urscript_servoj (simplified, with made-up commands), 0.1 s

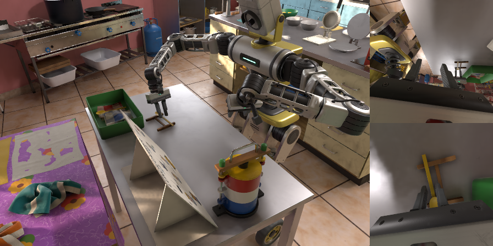R joints 76 66 -90 104 -82 67 -59, 412 -255 35, -1 34 -94, 100 5 0, 22. L joints 85 67 -73 123 126 -82 -58, 304 157 210, -25 -53 -81, 90 -43 0, 48. Torso joints 422. Base. Camera 920 800 757, -43 -71 -56, -84 53 -4
right: servoj([1.3194, 1.1586, -1.5742, 1.8234, -1.4301, 1.1756, -1.0252])
right: rq_move(205)
left: servoj([1.4910, 1.1747, -1.2772, 2.1511, 2.1964, -1.4388, -1.0178])
left: rq_move(143)
set_torso([0.422])
set_base([0.000, 0.000, 0.0000])

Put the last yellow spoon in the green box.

right: servoj([1.2996, 1.1469, -1.5814, 1.8143, -1.4439, 1.1530, -1.0256])
right: rq_move(221)
